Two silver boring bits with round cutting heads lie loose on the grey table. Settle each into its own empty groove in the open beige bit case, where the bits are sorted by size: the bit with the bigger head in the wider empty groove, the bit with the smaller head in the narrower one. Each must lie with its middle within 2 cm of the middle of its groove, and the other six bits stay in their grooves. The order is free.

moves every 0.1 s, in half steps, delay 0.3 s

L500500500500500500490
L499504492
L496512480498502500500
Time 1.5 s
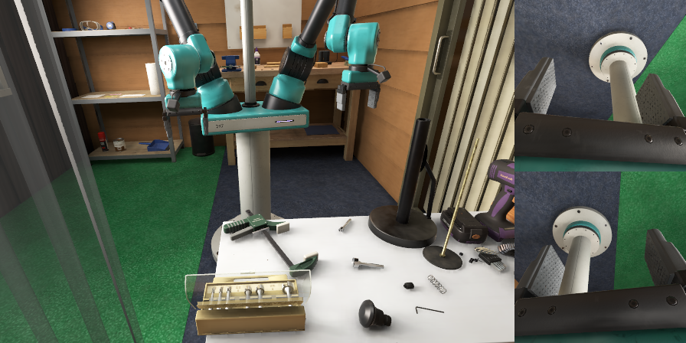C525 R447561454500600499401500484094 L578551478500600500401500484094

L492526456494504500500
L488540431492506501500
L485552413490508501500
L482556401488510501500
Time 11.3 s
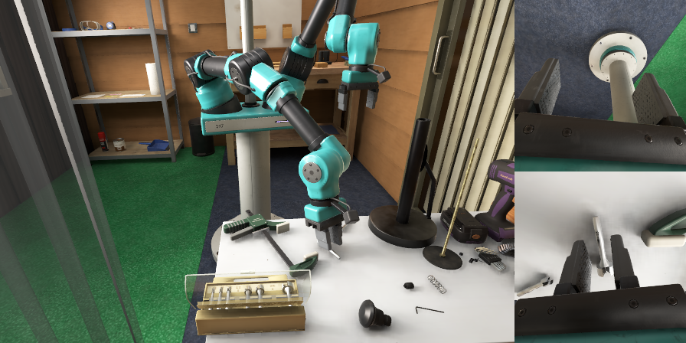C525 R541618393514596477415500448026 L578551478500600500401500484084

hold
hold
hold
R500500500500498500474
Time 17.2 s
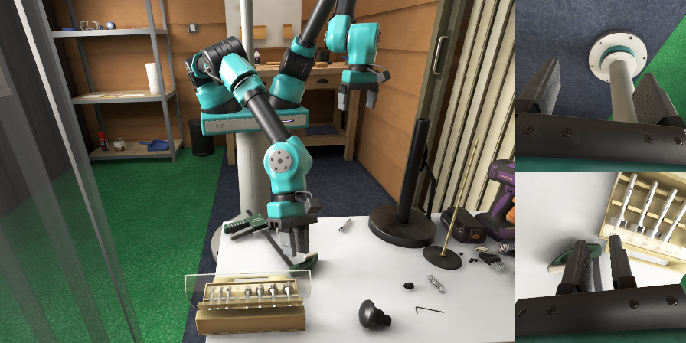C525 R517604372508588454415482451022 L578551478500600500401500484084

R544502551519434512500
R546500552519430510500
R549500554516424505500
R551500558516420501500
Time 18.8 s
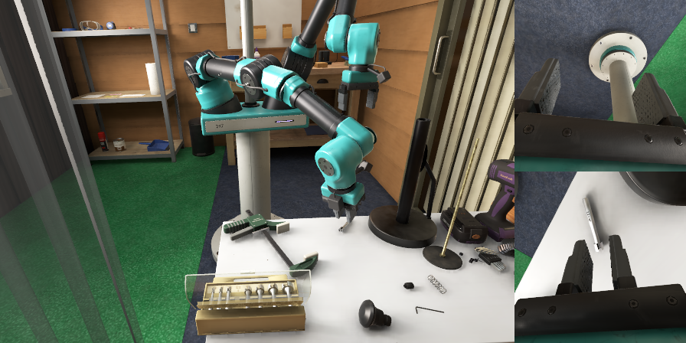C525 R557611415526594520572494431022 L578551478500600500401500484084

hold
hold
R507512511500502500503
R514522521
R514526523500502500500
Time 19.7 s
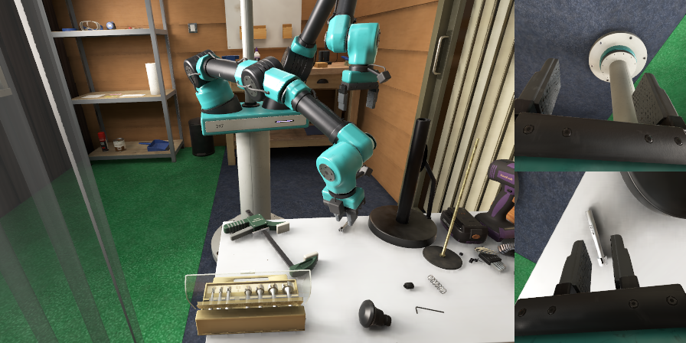C525 R559616418527594520571495430025 L578551478500600500401500484084

R500510500
hold
R500502500
hold
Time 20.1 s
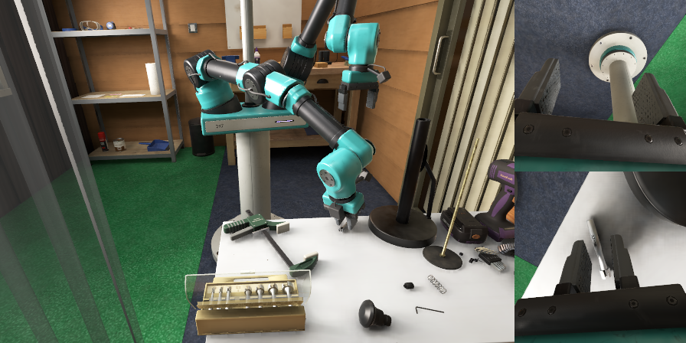C525 R559620420527594520571495430025 L578551478500600500401500484084

hold
R500500500500500500474
hold
hold
hold
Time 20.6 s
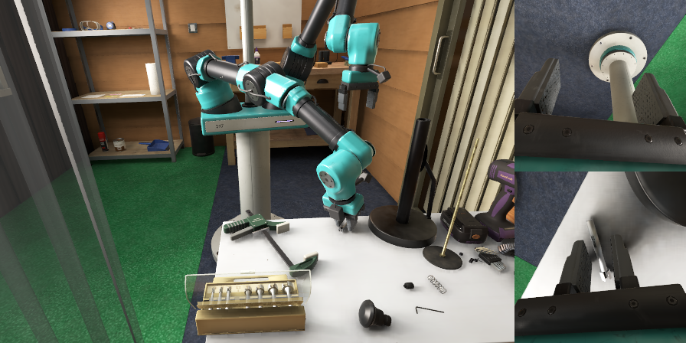C525 R559621420527594520571495430025 L578551478500600500401500484084

hold
hold
R500498500
R500486500
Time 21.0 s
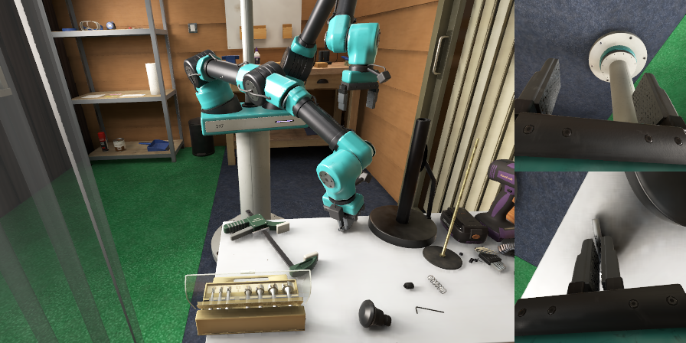C525 R559621420527594520571495430006 L578551478500600500401500484084

R498468498500502500500
R489444491498506502500
R474428480498514504500
R449434462499534508500
R429460448499554514500
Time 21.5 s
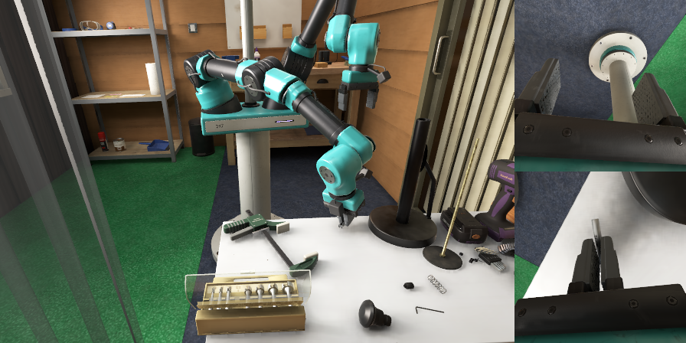C525 R559616419527594520570495429006 L578551478500600500401500484084

R421480440495568514500
R425492442493576515500
R425498442491578511500
R427498444489580507500
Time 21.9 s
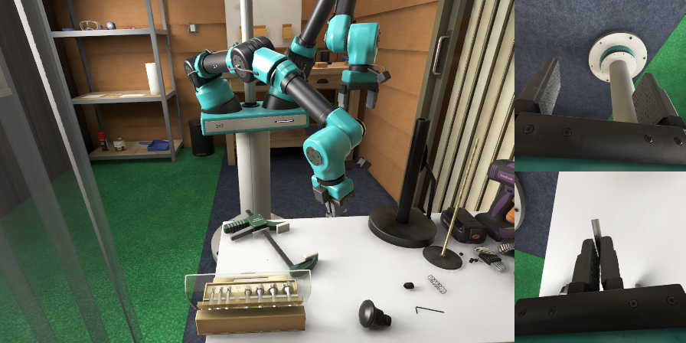C525 R547605410524596511546498411006 L578551478500600500401500484084

R425498444488578503500
R429498446488576501500
R431500447486572497500
R434496449484570495500
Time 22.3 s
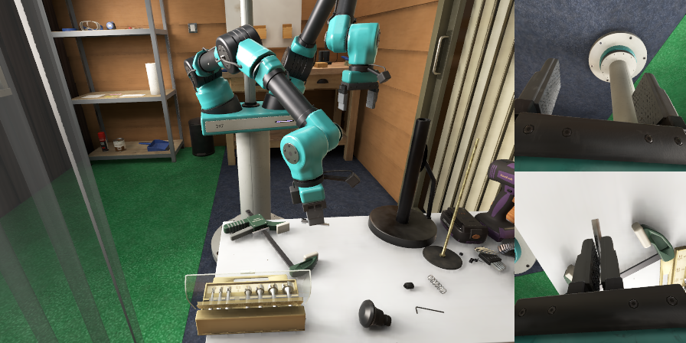C525 R531604398519598491489493401006 L578551478500600500401500484084

R436498451485568491500
R442496455485562489500
R442498457485560487500
R442498457485560485500
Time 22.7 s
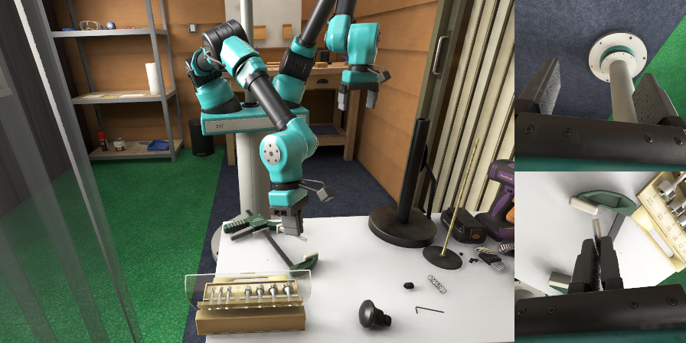C525 R516603387512596473440485422006 L578551478500600500401500484084

R442498455484558481500
R436498449482558479500
R427500442482558477500
R429508438484550479500
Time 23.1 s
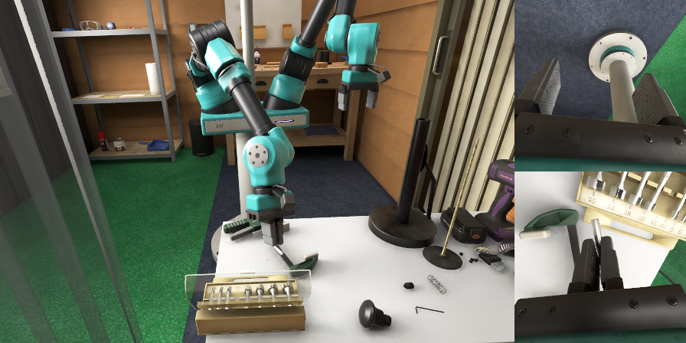C525 R503603378506591459411487457006 L578551478500600500401500484084

R441518441489532487500
R460524451496516494500
R479524466498506498500
R497518482
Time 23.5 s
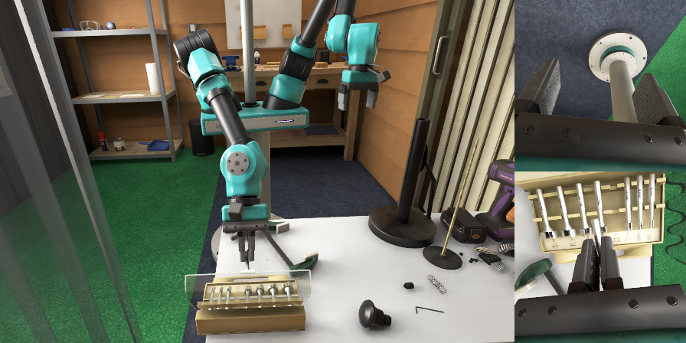C525 R488604366501585448400498495006 L578551478500600500401500484084

R501508494
hold
R500500500
hold
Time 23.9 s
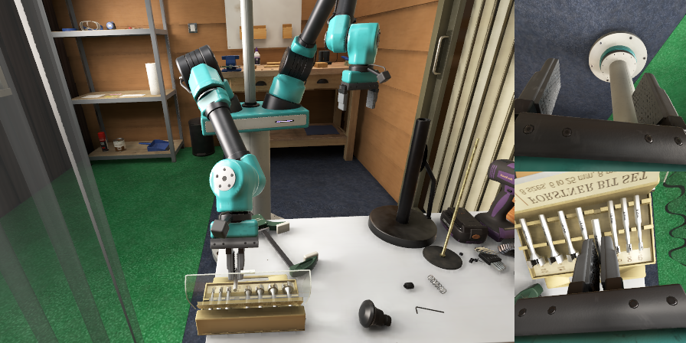C525 R484608359500584446400500499006 L578551478500600500401500484084

R500504496
R501514490502500500500
R501522486504500500500
R501524484
R501522484502500500500
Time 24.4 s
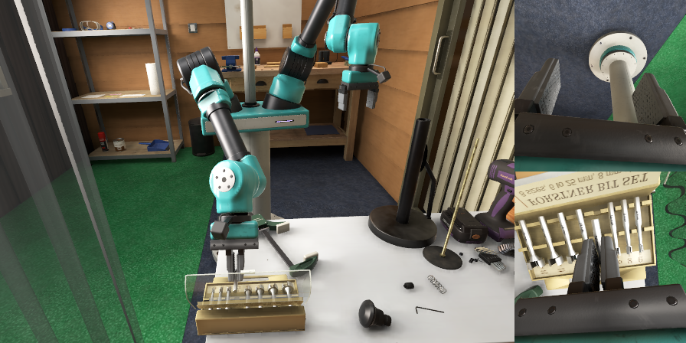C525 R484609359500585447400500499006 L578551478500600500401500484084

R503520486
R503516488
R501512492500500500500
R500506496
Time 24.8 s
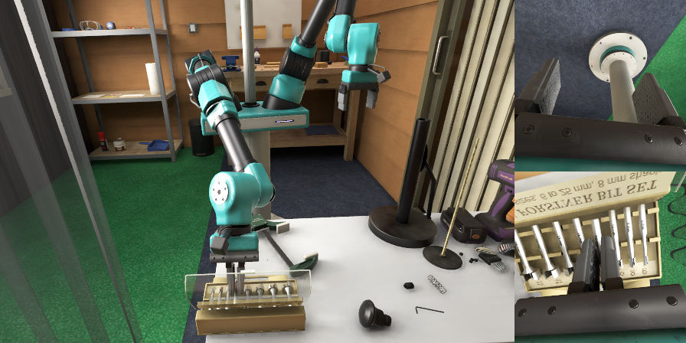C525 R484614355501586448400501499006 L578551478500600500401500484084

R500502498
hold
hold
R500500500500500498510
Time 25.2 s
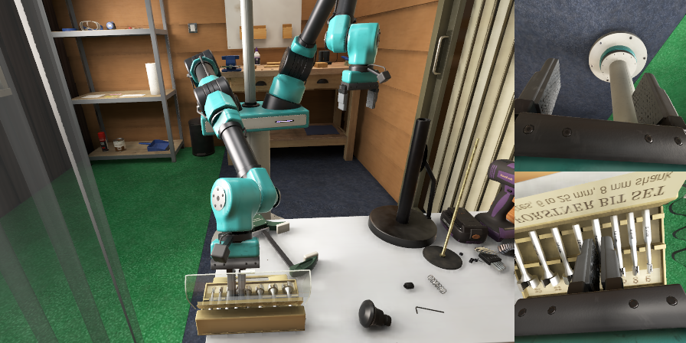C525 R484616354501586448400500499006 L578551478500600500401500484084

R500500500500498498505
hold
R500500500500500500500
hold
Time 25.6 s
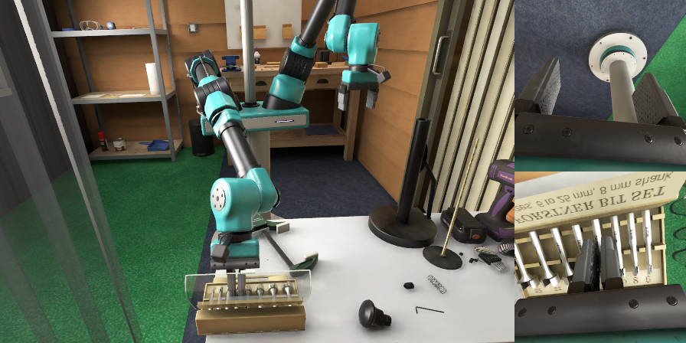C525 R484616354502586448400501499006 L578551478500600500401500484084

hold
hold
R500488502
R498470504
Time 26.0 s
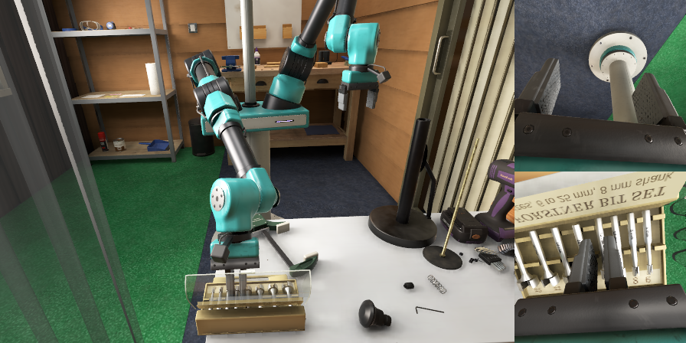C525 R484616354502586448400501498011 L578551478500600500401500484084

R499442516504500502500
R499424532508500501500
R499416558514500501500
R497428583522500500500
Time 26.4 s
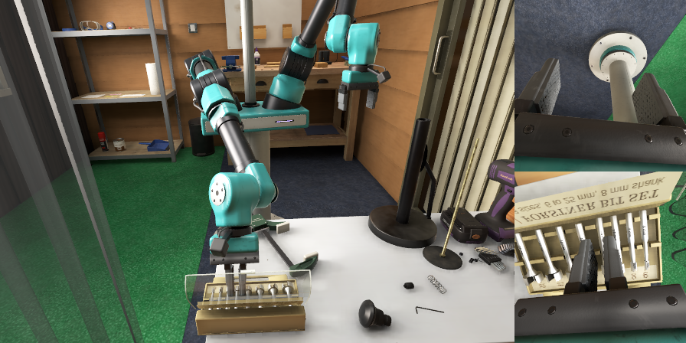C525 R484612355502586449400501499011 L578551478500600500401500484084

R497444591524500502500
R497464583520500502500
R499480560514500501500
R499488538510500499500
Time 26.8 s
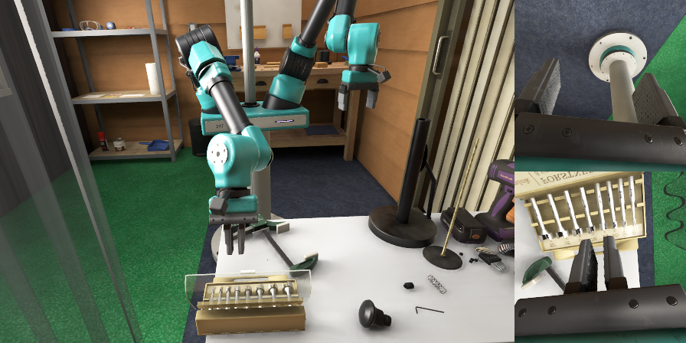C525 R484595368501591459400501499011 L578551478500600500401500484084

R500496520
hold
hold
hold
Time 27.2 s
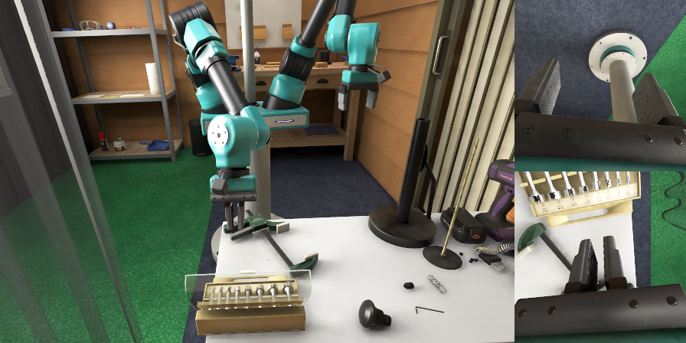C525 R484591380501594467400500499011 L578551478500600500401500484084

hold
hold
hold
hold
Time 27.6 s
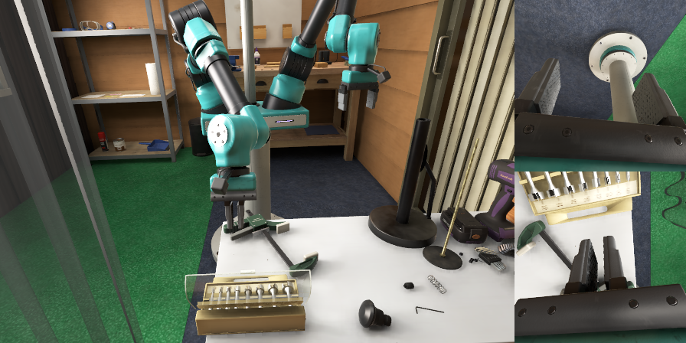C525 R484591380501595468400500499011 L578551478500600500401500484084

hold
hold
hold
hold
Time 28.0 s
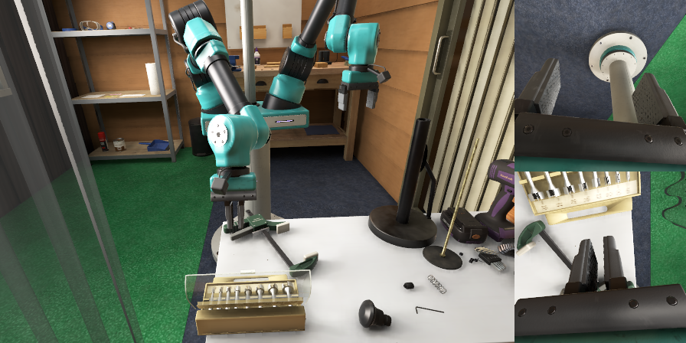C525 R484591380501595468400500499011 L578551478500600500401500484084

done
